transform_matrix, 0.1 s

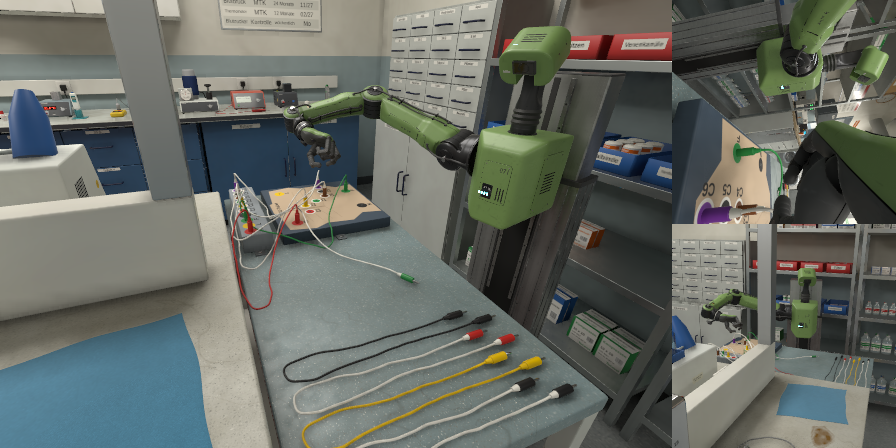R 412 -393 102, 44 61 -66, -64 73 25, 6, tips 18 32 106, 18 62 108, 6 43 74, -10 40 66. Base. Camera 956 455 411, -51 -73 -45, -82 57 1
matrix: -0.633 -0.637 0.441 0.412 -0.311 0.730 0.608 -0.393 -0.709 0.248 -0.660 0.102; gripper: 0.006; thumb: 0.018 0.032 0.106; index: 0.018 0.062 0.108; middle: 0.006 0.043 0.074; ring: -0.010 0.040 0.066
base: 0.000 0.000 0.000

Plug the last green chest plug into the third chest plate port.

matrix: -0.749 -0.538 0.387 0.415 -0.276 0.785 0.555 -0.372 -0.602 0.309 -0.736 0.109; gripper: 0.005; thumb: 0.017 0.032 0.106; index: 0.017 0.062 0.108; middle: 0.006 0.044 0.074; ring: -0.010 0.040 0.065
